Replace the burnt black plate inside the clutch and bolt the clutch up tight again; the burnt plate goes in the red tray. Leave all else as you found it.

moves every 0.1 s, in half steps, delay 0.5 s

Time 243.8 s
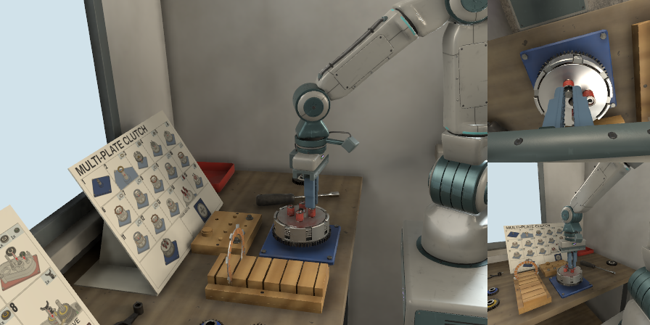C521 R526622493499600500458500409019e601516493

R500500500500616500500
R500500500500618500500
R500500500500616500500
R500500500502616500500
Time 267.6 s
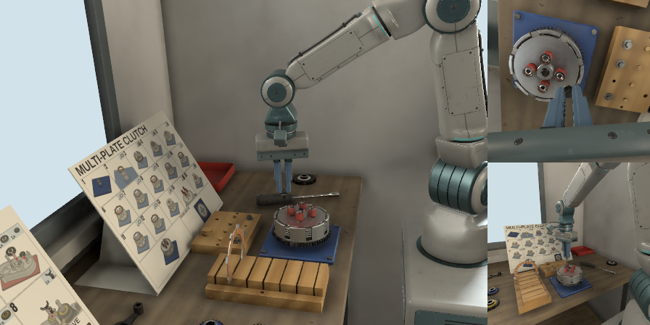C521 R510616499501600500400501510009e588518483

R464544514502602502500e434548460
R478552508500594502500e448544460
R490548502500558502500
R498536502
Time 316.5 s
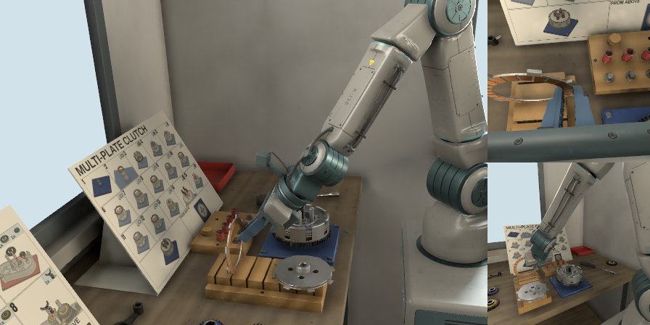C521 R488624468433572519526500596012e583519479

R544496486486500450500
R552504482482498440500
R556508482480498436500
R558510480480500434500
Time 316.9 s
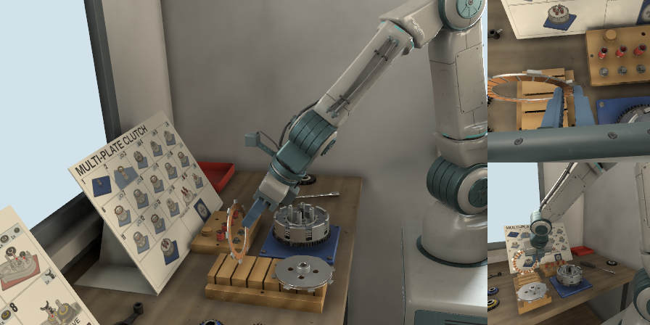C521 R491616468447583515527499596012e589517483

R558512482482500432500
R556518484482500432500
R554526486482500432500
R552534486482500434500
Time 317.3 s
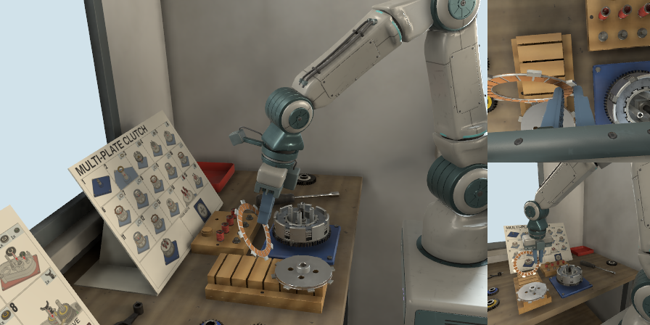C521 R501615465482598505526500597012e587518484

R548542488482500436500
R534540492486500448500
R518534496492500466500
R508522498496500484500
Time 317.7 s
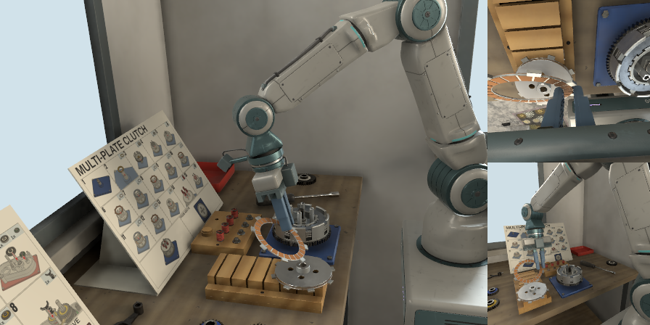C521 R513618461530595492525500597012e573522484

hold
hold
hold
R500502500500500500500
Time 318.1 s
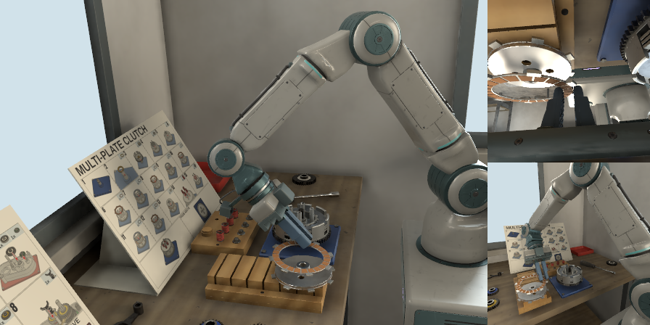C521 R521626459566573483525500597012e553532485

R498506502498500498500
R498508502
R498508502
R500508500
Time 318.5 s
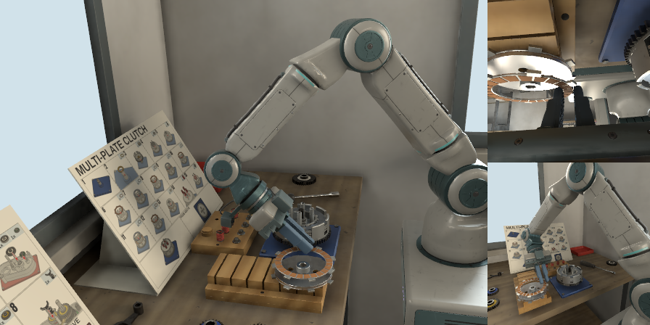C521 R522628459570570482525500597012e549535485

R500508500
R500508500
R502508500
R502508500
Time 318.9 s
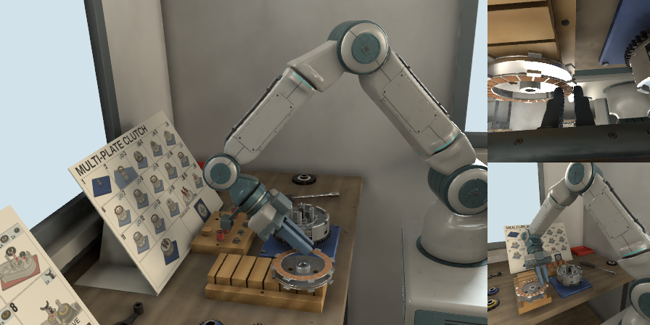C521 R521630459570569482525501597012e548536486

R500508500
R500500500
hold
hold
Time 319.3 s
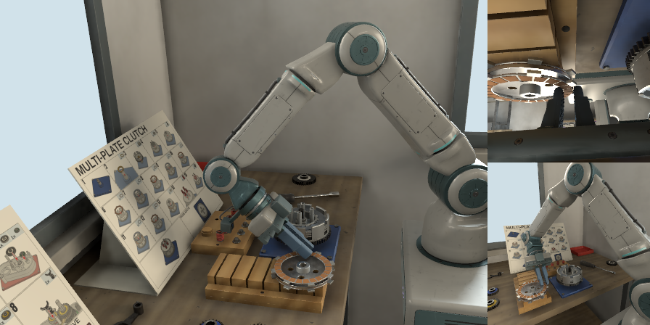C521 R521631459570569482525501597012e547536486

hold
hold
hold
R500500500500500500510
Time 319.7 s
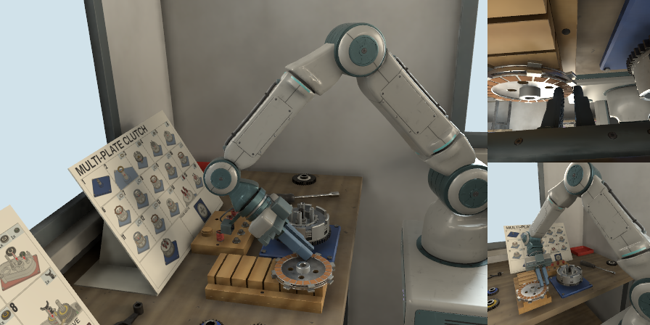C521 R521632459570569482525501597012e546537486

hold
hold
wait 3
R500482502500500502500
R500464504502500506500
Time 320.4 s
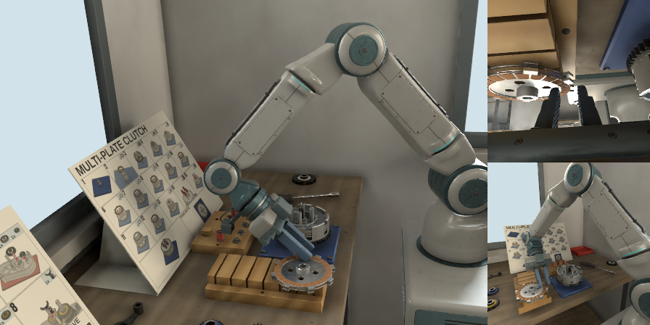C521 R521632459570569482525500597022e547537486

R500452520506500522500
R498454540510500538540
R502462572514500548540
R502476596516500552539
R502482608514500552500
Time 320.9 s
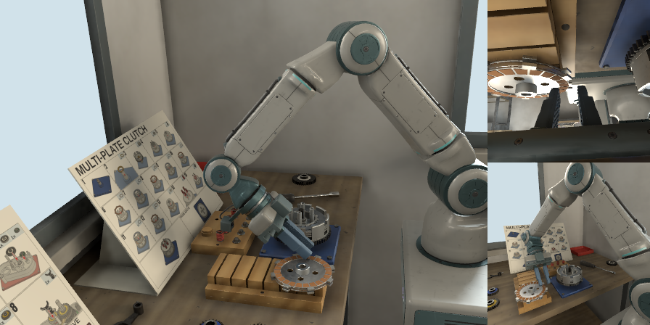C521 R521629459569570482525501597022e547536486

R504484604514500550500
R502490586514500544500
R500500562512500538500
R498514536508500528500
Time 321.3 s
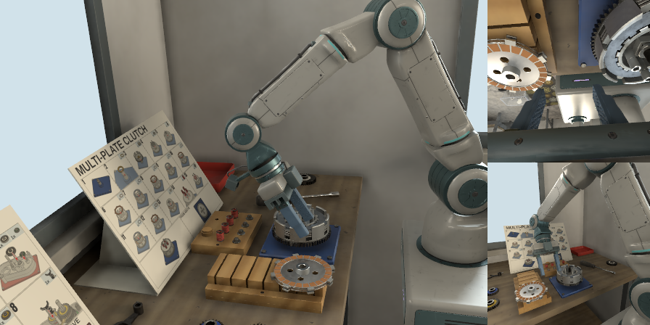C521 R521621470546588488525500597063e565525487

R498520516506500520500
R498516506
hold
hold
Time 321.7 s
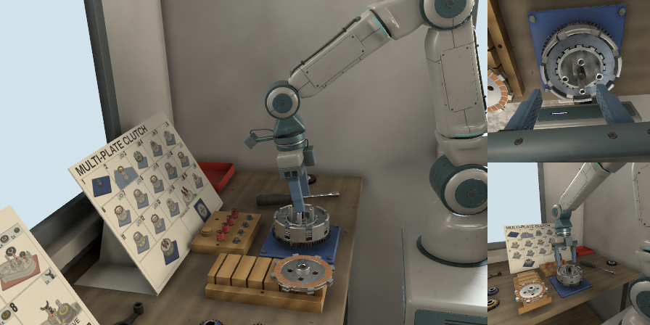C521 R521618491512599497525500597070e588517490

hold
R500514500
R500530502
R500534502
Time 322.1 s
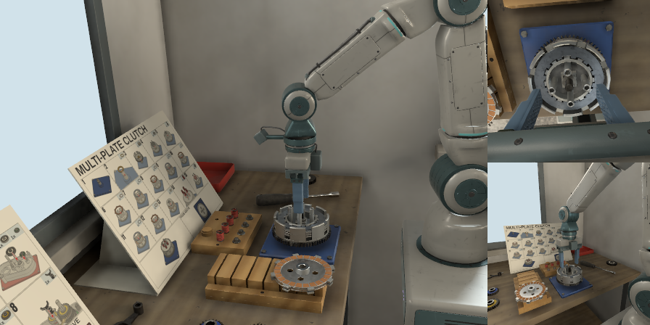C521 R521622494500600500525500597070e595516490

R500528500
R500516500
hold
hold
R500500500500500502480
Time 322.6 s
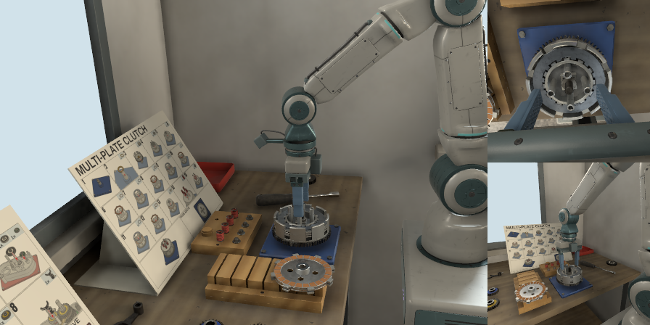C521 R521625494500600500525500597070e593516490

R500500500
hold
hold
hold
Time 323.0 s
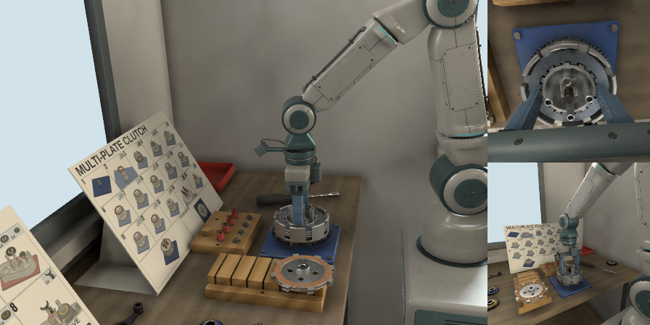C521 R521629494500600500525500597070e590517490

hold
R500488500
R500476500
R500466500
R500460500
R500462500
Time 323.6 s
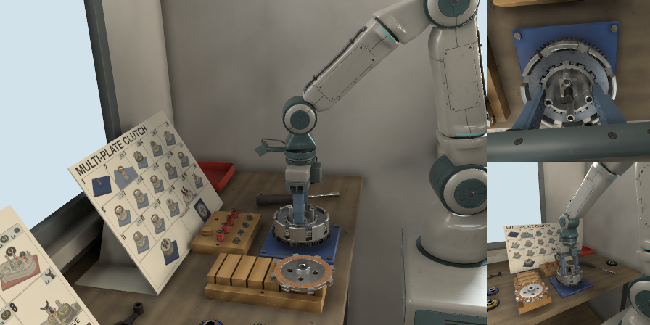C521 R521629495500600500525500597058e590517490

R498464500
R490458492
R478456480
R452474454
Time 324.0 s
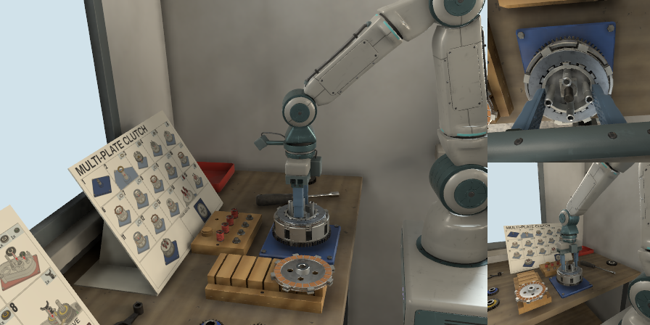C521 R521624494500600500525500597058e593516490

R428498432
R412512418
R408516412500500500500
R406516410
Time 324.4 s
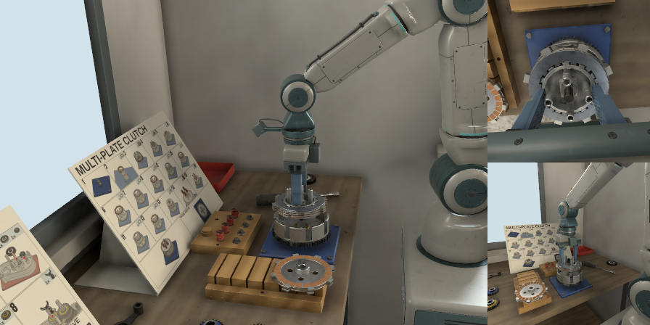C521 R519616493500600500525500597058e597516489

R406518412
R420520424
R438526440
R462528464
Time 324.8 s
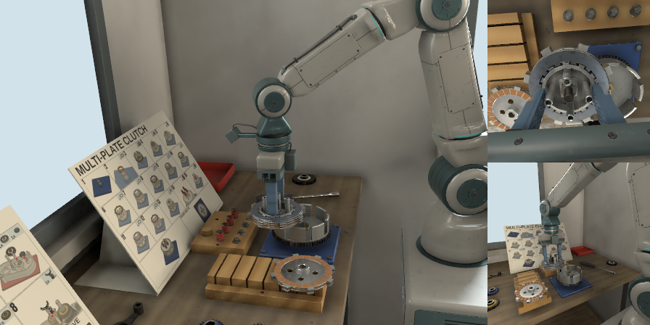C521 R504616478500600500526500597058e585518488

R484528486
R496516500
hold
hold
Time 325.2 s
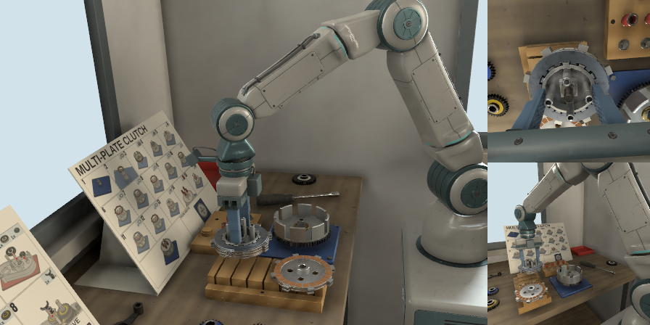C521 R486620460501600500526500597058e564525483

hold
hold
hold
R502498500
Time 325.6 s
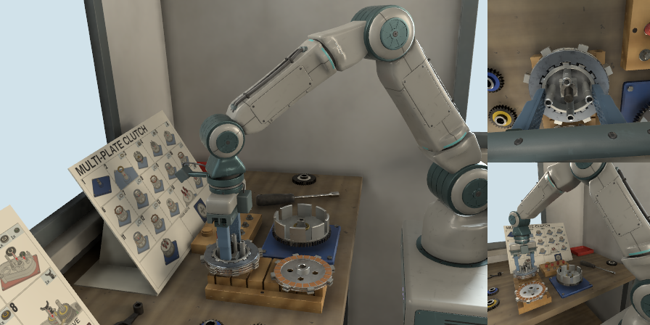C521 R482626457500600500526500597058e558529481

hold
R500502500
R500506500
R500508500
R502506500
R502506500
R502506500
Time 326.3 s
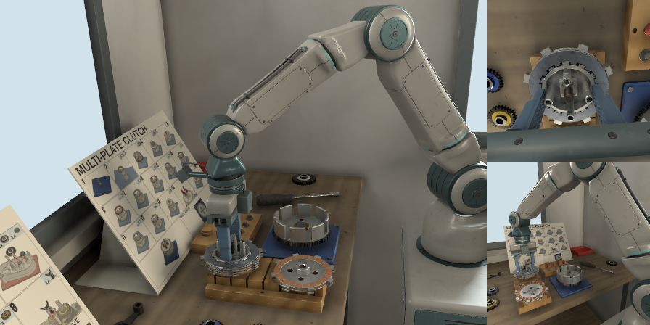C521 R482626457500600500526500597058e558529481

R500506502
R500496500
hold
hold
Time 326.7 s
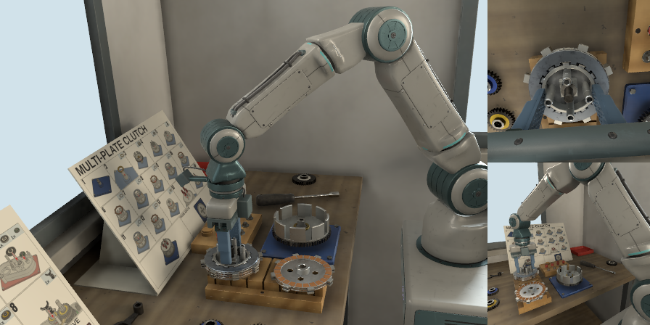C521 R482628457500600500526500597058e557530481

hold
hold
hold
R500500502500500500512
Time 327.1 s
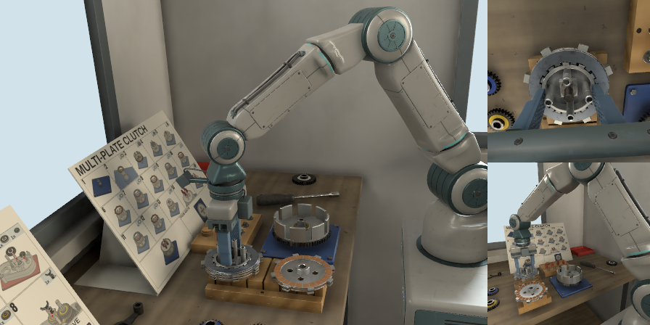C521 R482629457500600500526500597058e557530481

hold
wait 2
R502500500
hold
hold
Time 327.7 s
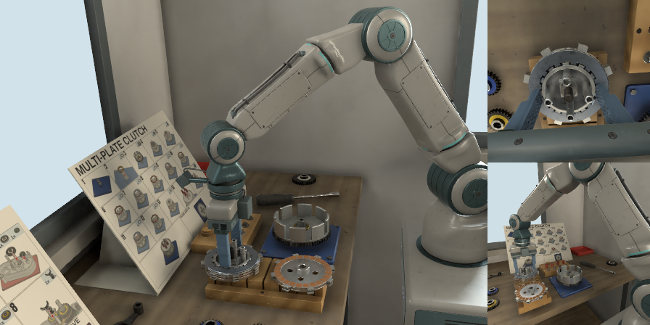C521 R482629457500600500526500597070e557530481

R500484500500490500500
R498468500500478500540
R496460500500462500500
R494464498500452500500
R494484498500458500500
R498506500500470500500
R498512502500484500500
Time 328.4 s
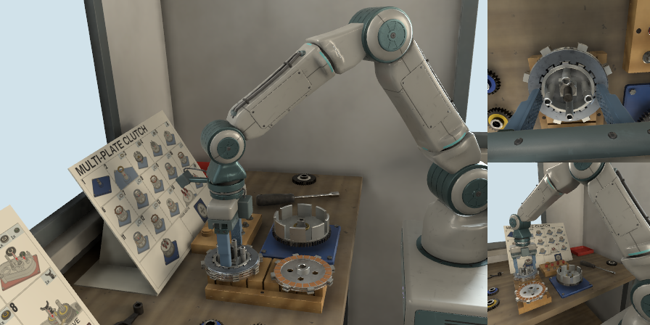C521 R482628457500600500523500597070e557530481

R500504500500494500500
hold
hold
R504516500
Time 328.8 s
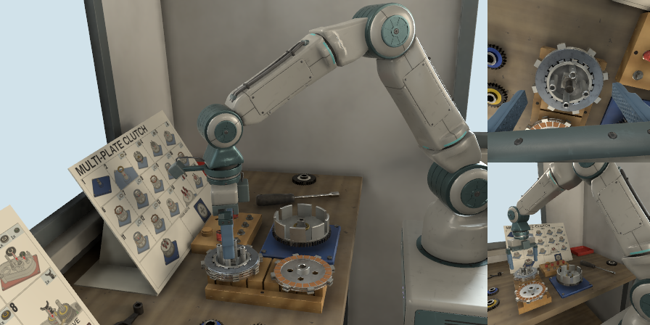C521 R481621457500600500493500600110e558529483

R508532502
R506536502
R502530500
R502518500
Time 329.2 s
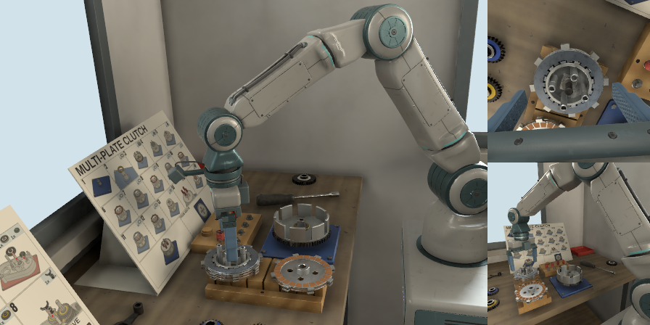C521 R481622457500600500485500599110e557529483

R500506500
hold
hold
hold
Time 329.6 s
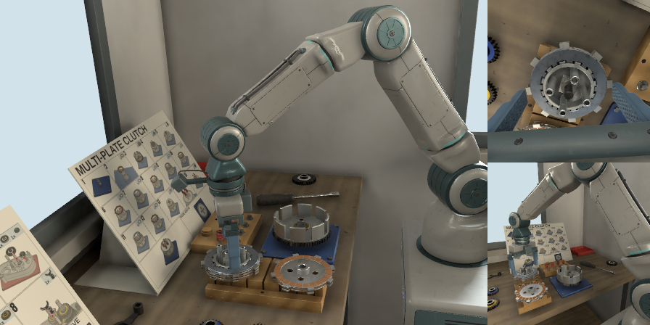C521 R482628457500600500485500599110e556530483

hold
R500502500
R500504500
R500508500
R502508500
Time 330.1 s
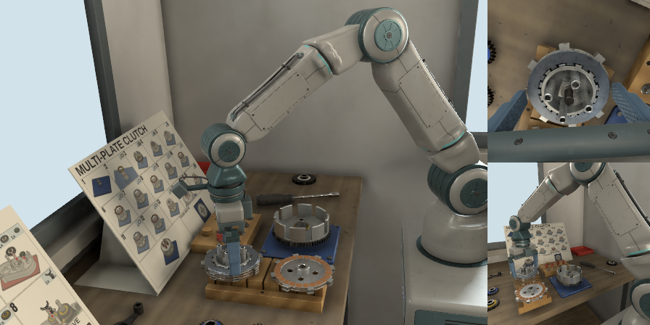C521 R482630457500600500486500599110e555531483

R500500500
hold
hold
hold
hold
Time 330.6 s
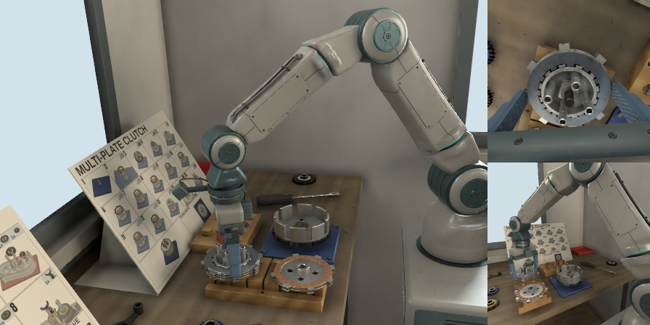C521 R482631457500600500486500599110e555531483

hold
R500500500500500500493
hold
R502502502
hold
R500502500500500500495
R500502500
hold
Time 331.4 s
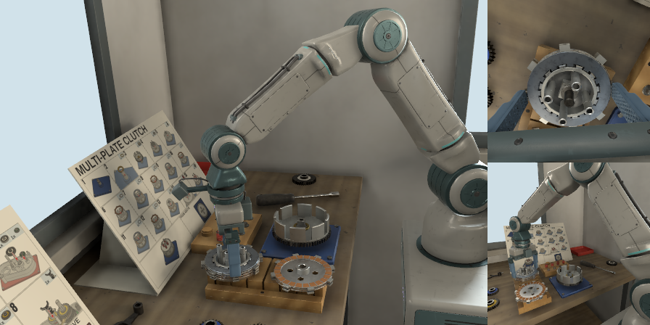C521 R482631457500600500486500599106e555531483

hold
R500494500
R500486500
R500482500
R500484500
R500490500
hold
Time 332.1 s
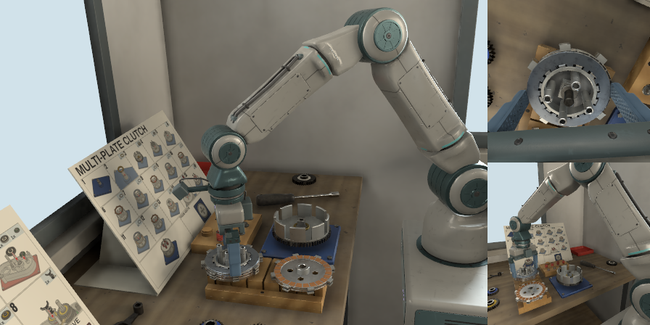C521 R482631457500600500486500599107e555531483

hold
hold
R500488500
R500474502
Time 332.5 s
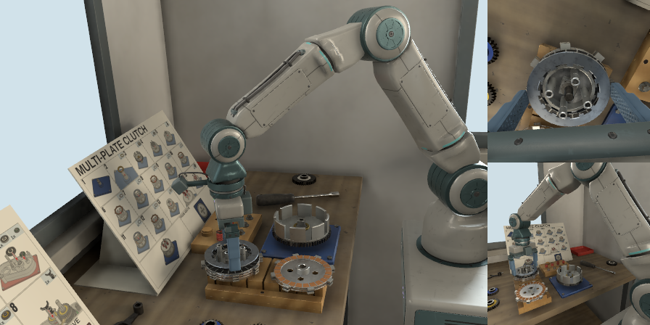C521 R482628457500600500486500599107e556530483

R504458506
R510454512
R528466536
R548484562
R566496584
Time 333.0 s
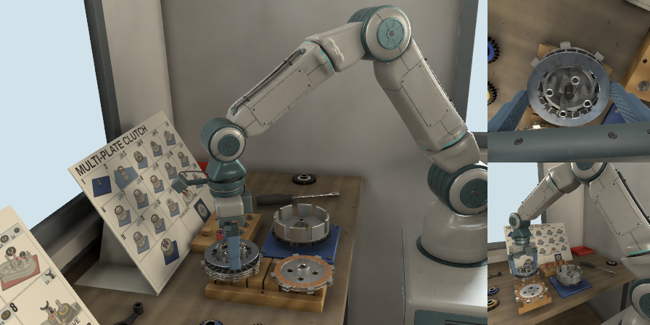C521 R482627457500600500486500599107e557530483

R576506596
R580510600
R582510600
R582510600
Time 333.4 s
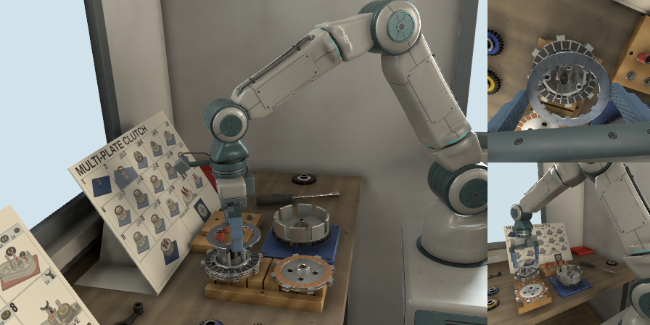C521 R485619460499600500485500599107e563526485

R580510602
R578510600
R580510600
R580510600
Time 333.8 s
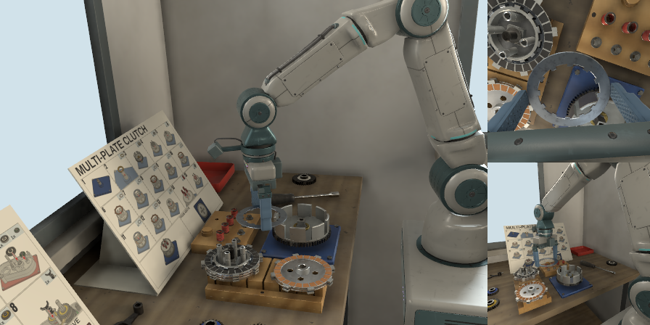C521 R500620480499600500486500599107e577520490

R578514598
R570530586
R558550572
R536570546
